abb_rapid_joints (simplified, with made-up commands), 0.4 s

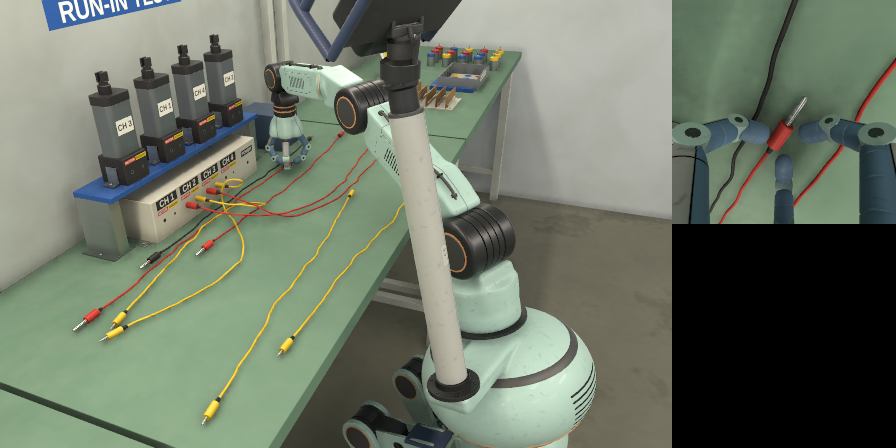R joints 16 40 42 3 83 154, 640 -166 7, 1 -1 -100, -98 -19 -1, 31, tips 0 -24 133, 20 12 133, -21 12 133. Torso joints 30. Base. Camera -434 888 631, 57 -67 -48, -77 -64 -3
MoveAbsJ [15.5,40.4,42.5,3.4,82.9,153.9], v10, fine, tool0;
g_MoveTo 31.2;
Set_thumb [0.0,-23.6,132.5];
Set_index [20.3,11.7,132.8];
Set_middle [-20.5,11.8,132.9];
Set_torso [29.6];
Set_base [0.0,0.0,0.0];

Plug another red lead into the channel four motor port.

MoveAbsJ [15.5,40.7,43.9,3.4,81.0,153.8], v30, fine, tool0;
g_MoveTo 19.9;
Set_thumb [0.0,-17.6,132.5];
Set_index [15.3,8.7,132.8];
Set_middle [-15.5,8.8,132.9];
